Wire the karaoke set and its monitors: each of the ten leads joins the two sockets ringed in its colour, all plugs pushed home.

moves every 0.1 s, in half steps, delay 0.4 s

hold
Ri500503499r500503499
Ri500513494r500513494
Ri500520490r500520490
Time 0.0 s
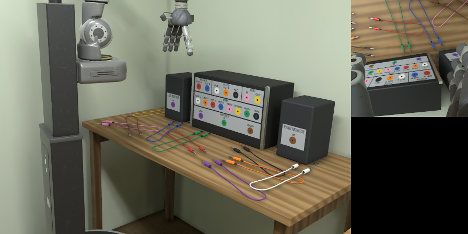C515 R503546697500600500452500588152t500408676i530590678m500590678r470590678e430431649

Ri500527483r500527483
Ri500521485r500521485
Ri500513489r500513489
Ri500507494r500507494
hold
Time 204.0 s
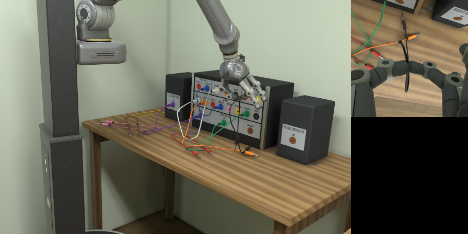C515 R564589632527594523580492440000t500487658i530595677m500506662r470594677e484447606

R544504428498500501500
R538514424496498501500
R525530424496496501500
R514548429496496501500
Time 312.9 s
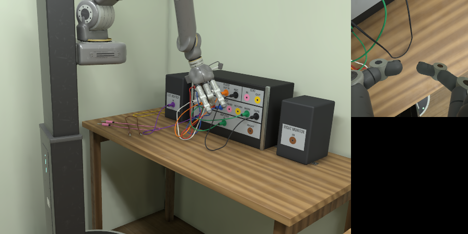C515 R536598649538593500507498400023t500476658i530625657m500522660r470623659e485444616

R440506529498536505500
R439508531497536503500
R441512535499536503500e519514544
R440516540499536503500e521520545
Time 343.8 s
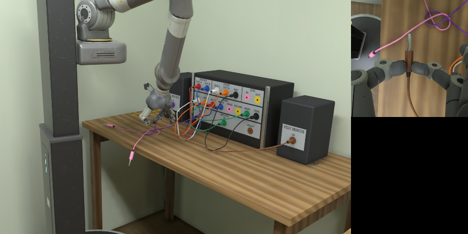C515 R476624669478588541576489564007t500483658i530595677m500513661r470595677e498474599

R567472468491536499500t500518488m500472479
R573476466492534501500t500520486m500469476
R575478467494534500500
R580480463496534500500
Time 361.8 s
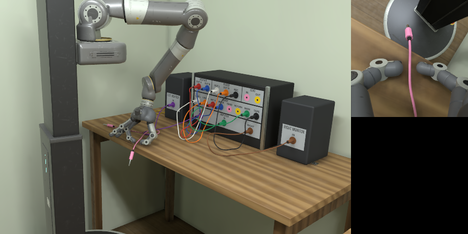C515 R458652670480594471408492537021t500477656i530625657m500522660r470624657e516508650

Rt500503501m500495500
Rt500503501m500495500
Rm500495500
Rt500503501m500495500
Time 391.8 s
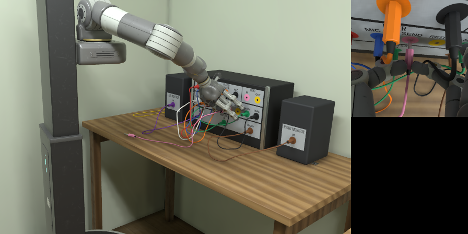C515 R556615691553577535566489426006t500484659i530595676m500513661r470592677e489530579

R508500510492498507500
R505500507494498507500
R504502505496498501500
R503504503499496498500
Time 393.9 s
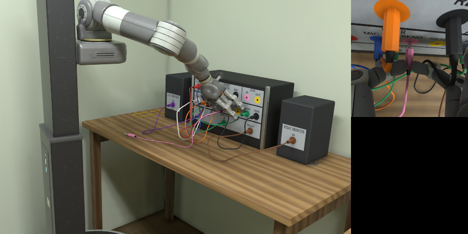C515 R557615692551580532565489425006t500484659i530595676m500513662r470593677e492527581

Rt500501497i500524485m500498496r500525486
Rt500498498i500520487m500503498r500523486
Ri500514490r500525481
Rt500498500i500509493m500503500r500521482
R495494493497496497500t500498500r500521481
R484492485495496498500r500507493
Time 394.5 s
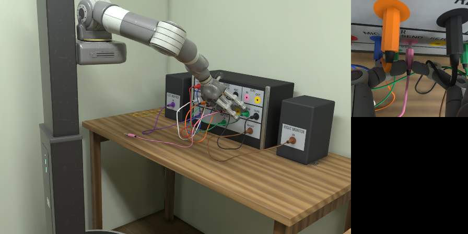C515 R557616692550580533565491424008t500483658i530616664m500514660r470610669e492527581

R477498479497498499500r500498502
R477512479t500500501r500495505
R484518485
Rm500499500
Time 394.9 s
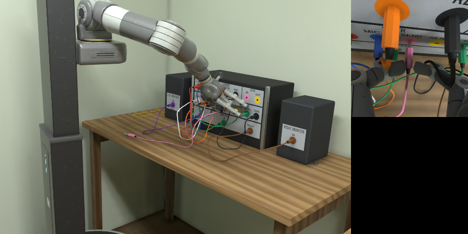C515 R556614690551580532566488426012t500481657i530625657m500517660r470630652e491525579

hold
hold
Rt500501499
Rt500505499m500495500
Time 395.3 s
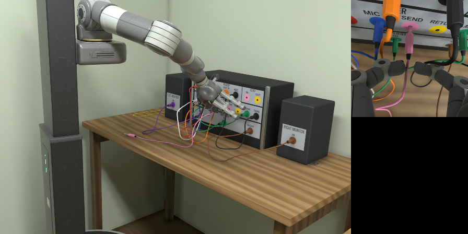C515 R552617687551580532566488426013t500481658i530625657m500517660r470625656e488527576

hold
Rt500504500m500495500
Rt500504500m500495500
Rm500495500
Rt500504500m500495500
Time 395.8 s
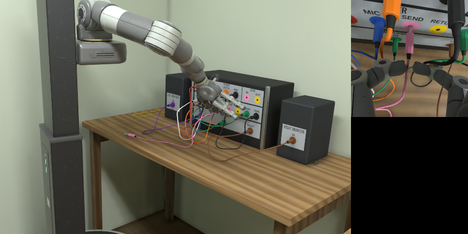C515 R552617687551580532566488426007t500483658i530625657m500514660r470625656e488527577

Rt500504500m500494500
Rt500501499m500498499
Rt500509494i500498502m500485490r500497503
Rt500517488i500494505m500474480r500493506
Rt500521485i500492507m500468474r500493506
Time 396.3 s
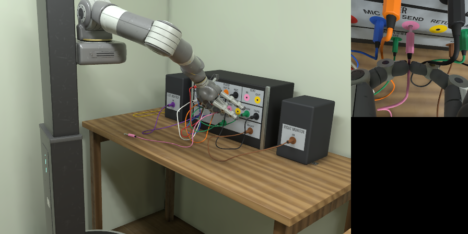C515 R552617687551580532566488426000t500487659i530625657m500509661r470625656e488527576

Ri500492506r500492506
R503500503i500492506m500469475r500492506
R507500508i500492506r500492506
R514498514i500492505r500492505
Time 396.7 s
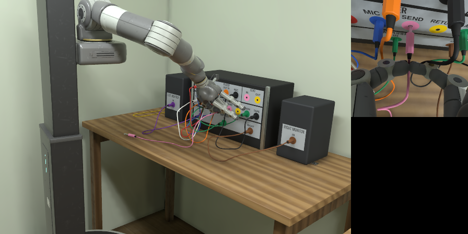C515 R552617687551580532566488426000t500488658i530623659m500508661r470622659e488527577

R520498518i500492505r500492505
R525498521i500494504r500492505
R528500524i500493504m500469476r500492505
R520498520i500495503
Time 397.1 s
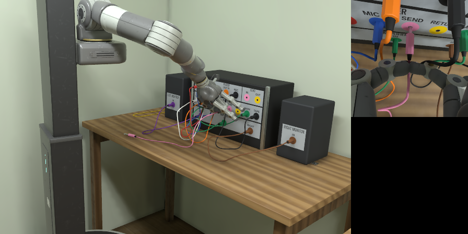C515 R553617687551580532566488426000t500489658i530613667m500507660r470613667e488527577

R521496516t500519488i500498501r500497501
Ri500498501r500499500
R519496516r500499500
Rr500497501
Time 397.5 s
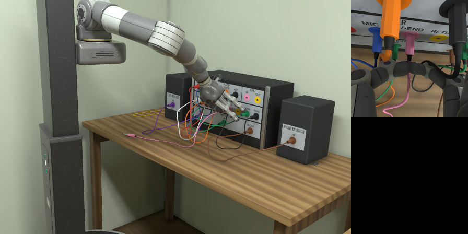C515 R555617690550581532566488426000t500489656i530604673m500507659r470603673e491527580

R513498512t500515490i500502498m500474481r500501500
R505500502t500504496i500513492m500490492r500513492
R499500498t500491501i500516490m500508499r500523485
R497500499t500487502i500516489m500514500r500521485
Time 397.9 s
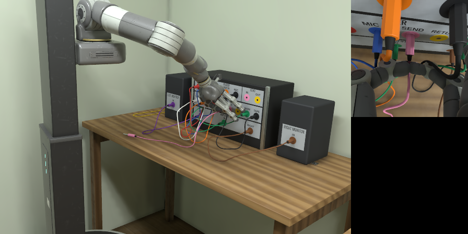C515 R555617690550580532566488426000t500489657i530600674m500507659r470598675e491527580

R491494493t500487501i500513490m500515501r500514489
R478488482499500503500t500489501i500510492m500513502r500507494
R471480473499498503500t500492500m500507501
R469476469499496503500t500499500m500500501
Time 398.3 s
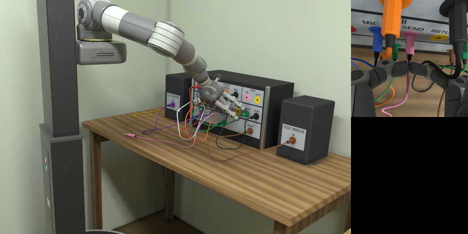C515 R555617690551580532566488426003t500485657i530613666m500511658r470614665e490527579

R465474468500494504500t500502500m500497500
R459470466500492504500
R454464464498486507500
R449458461496480508500m500499500
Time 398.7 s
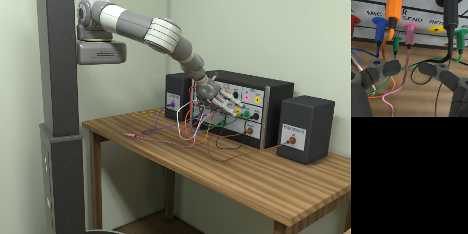C515 R550613685550581532567488427029t500473658i530624657m500525660r470624657e487524576

R450456463496478508500t500501500
R451460465497478510500e466404483
R452474475498476507500t500501500e471420490
R449496489499472503500e475456490
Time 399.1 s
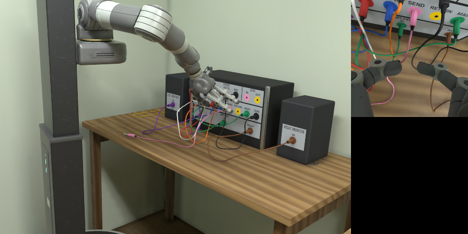C515 R539605676542583536575490434024t500475658i530624657m500522660r470624657e478510565

R444512498500468500500e479474491
R436518500500466500500e485474495
R432524502500464500500e498470505
R432528502498464501500e509468514
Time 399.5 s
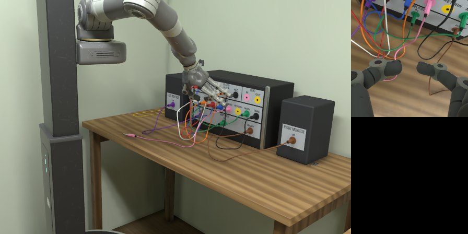C515 R527600671532585541586492450023t500476658i530625657m500522660r470624657e470495562

R433534504498464501500
R434538508498464501500
R437536509498464501500
R439532508502462499500
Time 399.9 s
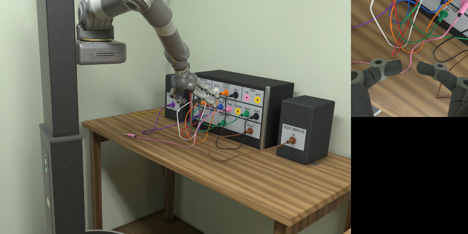C515 R514604671522585548596491472023t500476658i530625657m500522660r470624657e468491561

R440530510504462500500
R443528513503464501500
R451526516503466501500
R460524517501470502500
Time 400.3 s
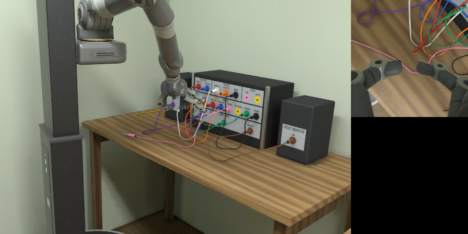C515 R500612673508586551600490500023t500476658i530625657m500522660r470624657e473487565

R464524518501472502500e579458614
R463526520500468500500e580464628
R463530527497464499500
R462532529496464500500
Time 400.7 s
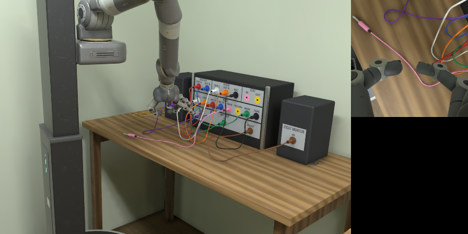C515 R487618675494584554596490526023t500476658i530625657m500522660r470624657e484482576

R464532529495464498500
R460530526497462497500
R458530524497464497500
R456528521497464497500
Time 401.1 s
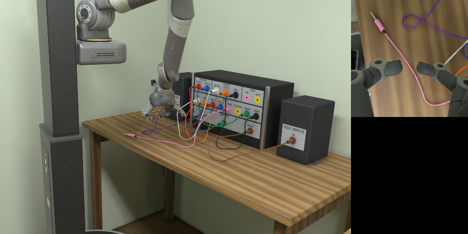C515 R479624680481584550586489550023t500476658i530625657m500522660r470624657e500477600

R452524516497464497500
R455522511499468496500
R462516506499474498500
R477508502500486500500
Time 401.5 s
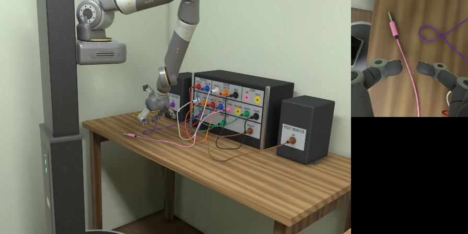C515 R469632686469586540566489575023t500476658i530625657m500522660r470624657e510482624

hold
hold
hold
R488514507498504501500
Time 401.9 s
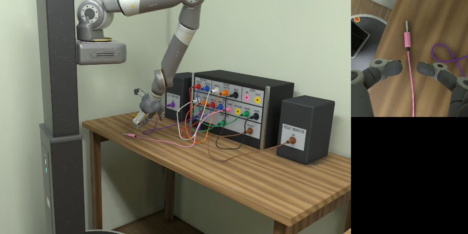C515 R461635688463587533550488586023t500476658i530625657m500522660r470624657e512486631

R476530515498510501500e499590394
R469538520500516500500e487622381
R469544525500518500500
R473544525499514498500
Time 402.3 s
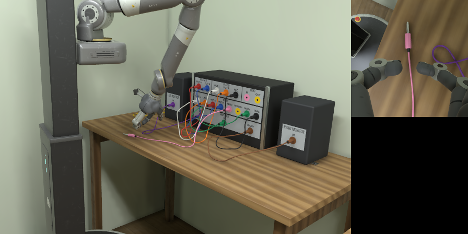C515 R459637689463587533551489585023t500476658i530625657m500522660r470624657e513490628

R481540518501510497500
R490534508502506499500
R496526501
R498514501
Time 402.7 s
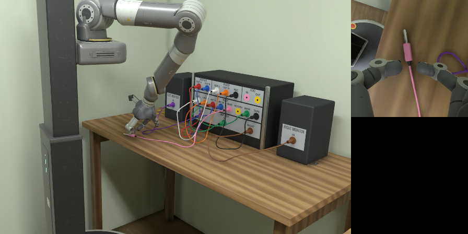C515 R453645693466587536560490580023t500476658i530625657m500522660r470624657e511510611

R500506500
hold
Rt500499502
Rt500502502m500496500
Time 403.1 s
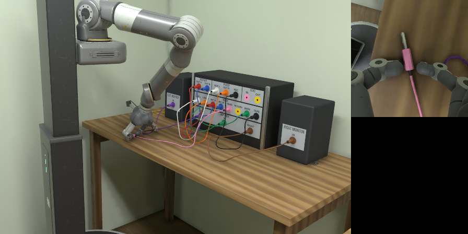C515 R451652695468587538562490577022t500477657i530625657m500522660r470624657e508523606

Rt500503502m500495500
Rm500495500
Rt500503501m500495500
Rm500495500
Rt500503501m500499500
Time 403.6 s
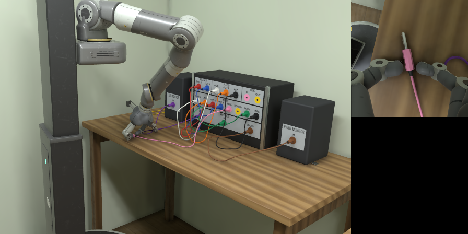C515 R451652694468587537563490577019t500478657i530625657m500520660r470624657e508524606

Rt500505498i500498501m500488494r500497503
Rt500513493i500495504m500477485r500494505
Rt500519489i500492507m500469478r500493506
Ri500493506r500492506
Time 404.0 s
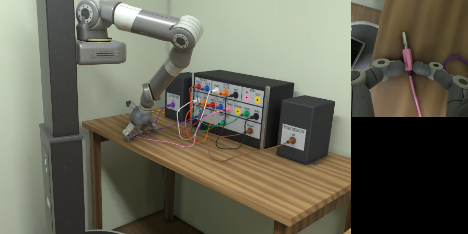C515 R451652694468587537563490577011t500481657i530625657m500515660r470624657e508524606

Rt500519488i500494504r500492506
Rt500520488i500495504m500469478r500492506
Ri500495503r500492506
R502502499t500521487i500494504
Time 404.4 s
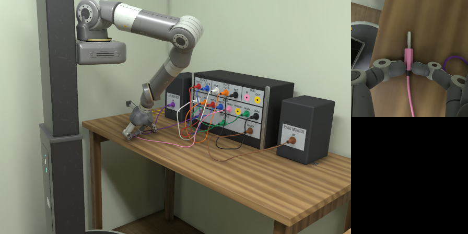C515 R451652694468587537562490577008t500482657i530615665m500513659r470619662e508524605

R503480497498502501500m500469477r500492505
R507452491499506503500i500496503m500468476r500492505
R522426483501512504500t500520487m500469478r500492505
R536412476501520504500t500517490i500499500m500473482r500492505
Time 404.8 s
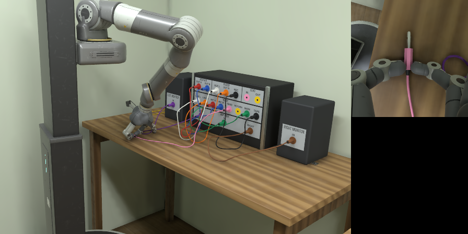C515 R451651695469587538562489577007t500482658i530608670m500512660r470615664e507524605

R549414471501526504500t500519489i500503498m500471480r500492505e472392455
R558422467502530506500t500521487m500469477r500491504e466390460
R565432467504534505500t500522485m500468475r500494503e460394462
R566438467504536505500r500495502
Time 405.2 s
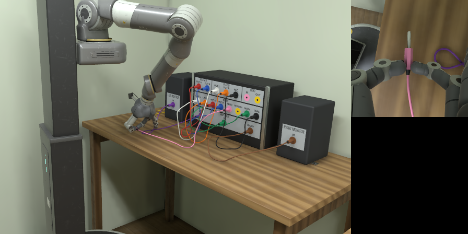C515 R456637691471587541570490571007t500482658i530604673m500512661r470605671e504509597

R566444467504536505500
R567450468503536503500
R567454468503536503500
R567454468505536502500
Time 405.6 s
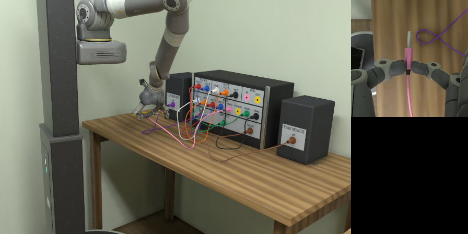C515 R469622685479585548584491554007t500483659i530605672m500512661r470597675e498491590

R567456473504536500500
R564458472503536503500
R563460470503536503500e465454503
R566462475503536501500e462466489
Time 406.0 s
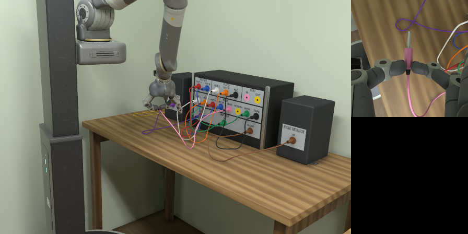C515 R486610677492583555597492525007t500483659i530605672m500512661r470595676e490463596

R564462476501536502500e464468490
R564464476501536502500e467470493
R568468481500536500500
R572470481498536501500
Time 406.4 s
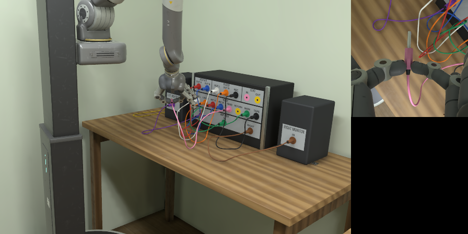C515 R498602672505583556600494501007t500483659i530605672m500512661r470595676e485454598

R573472485499536503500
R577476490499536503500
R586482496497534503500
R592486500497534503500
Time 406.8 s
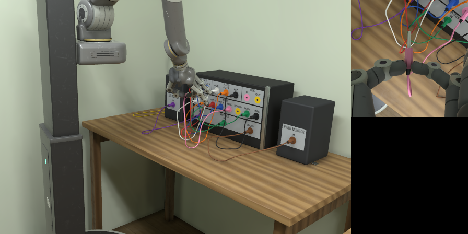C515 R516593666520583552595496469007t500483659i530605672m500512661r470595676e476446597

R599490501497534503500
R605492506496532506500
R603498508496528506500
R600504510495524504500
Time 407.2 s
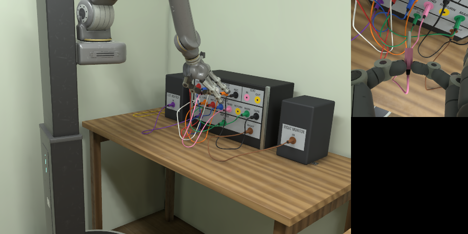C515 R532590665530584545585498448007t500483659i530605672m500512661r470595676e477445600

R588510512497518503500
R571516514498510501500
R545530507497504499500e534532522
R523538504e531526525
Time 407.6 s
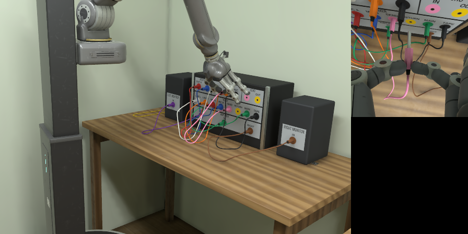C515 R558589666535587534569500428007t500483659i530605672m500512661r470595676e487449609

R508526504e517510523
hold
Rt500520486m500469476r500499501
R499498498t500517489i500501500m500473481r500496502
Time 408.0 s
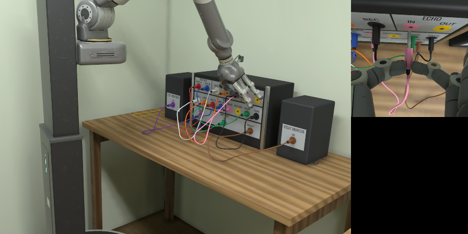C515 R568594669535588531566500425007t500483659i530605672m500512661r470595676e493455610

Rt500514492i500499501m500478486r500493503
Rt500511493i500499500m500483489r500495502
Rr500499500
Ri500499500r500503499
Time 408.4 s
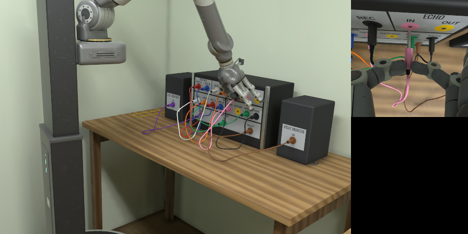C515 R569596669536588531566500425007t500482659i530605672m500512661r470595676e495457613

Ri500497501r500504498
Ri500496502
Ri500495502r500502499
R501500502
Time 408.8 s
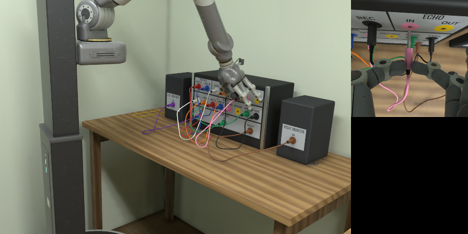C515 R569596669536588531566499425007t500482659i530604672m500512661r470590678e495457613

R504500505502502499500i500496502
R508500505502504499500i500496501r500501500
R509500507
R509500507
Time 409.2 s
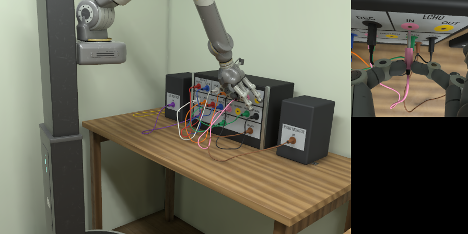C515 R569596669536588531566499425007t500482659i530599675m500512661r470593677e495457613

hold
hold
hold
hold
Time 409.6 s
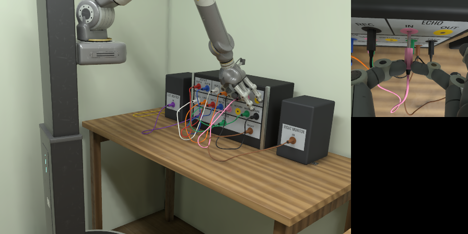C515 R571597670537588531565500424007t500482659i530594676m500512661r470595677e496457615

hold
hold
hold
R503500503502500495500
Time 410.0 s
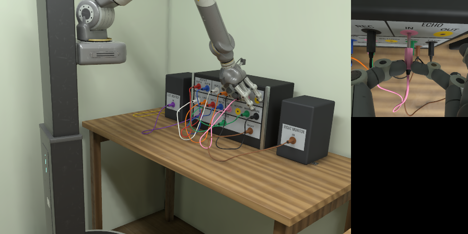C515 R571597671537588531565500424007t500482659i530594676m500512661r470595677e496458615

R504500505507500491500
R502500506514500486500
R500500500518500480500
R499500498521500475500t500513492i500501500m500480487
R500500500522500473500i500500501m500479486
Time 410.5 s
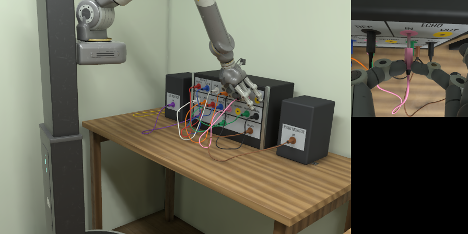C515 R571597671539586532565499424007t500482659i530594676m500512661r470595677e496456618

R504502500519500476500m500480487r500499500
R508502504513500484500t500512493m500481488
R509498507507500491500t500514492m500478486
Rt500516490m500475483r500501500
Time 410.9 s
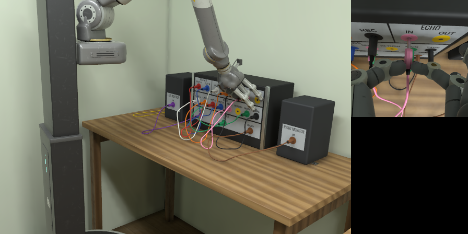C515 R572596672551574544565500424007t500482659i530595676m500512661r470595677e498457622

Rt500518488m500472480
Rt500520487m500470477
Rt500521485m500467474
R504498505497500503500
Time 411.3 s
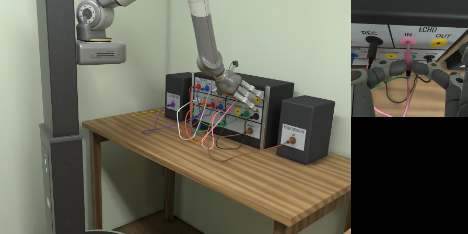C515 R573596672558564549565500424007t500482659i530594677m500512661r470593677e500461620

R507496508496502506500
R508498510494502507500
R505500509494500507500
R507502506e502496512
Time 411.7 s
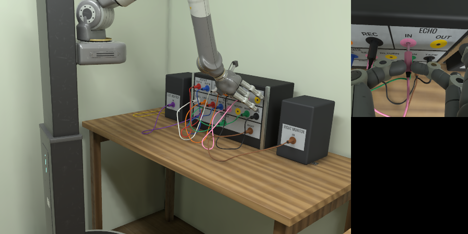C515 R573596672559564549565500424007t500482659i530594677m500512661r470595677e499460620

R506504504500498500500e504504505
R505502502503500497500
R507500502504500494500
R505500502503500497500
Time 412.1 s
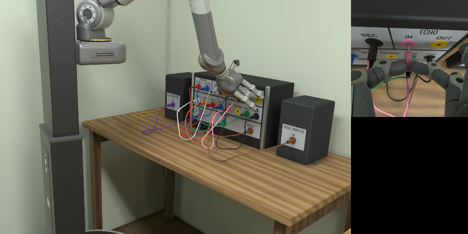C515 R573596673556569546564499423007t500482659i530594677m500512661r470595677e499458623

R504500505500500500500
R504500505499500503500
hold
hold
